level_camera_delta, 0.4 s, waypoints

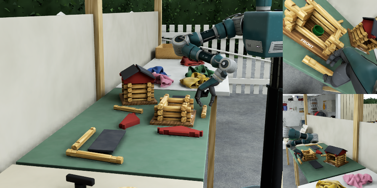R 323 469 1748, 2 100 0, -98 2 22, 31, tips 15 24 124, 24 69 126, 6 70 125, -10 40 66, -22 39 60. Base. Camera 524, 0 23 97, 100 1 0

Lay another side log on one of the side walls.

R498535504500499500501t500500500i500501500m500500500l500500500
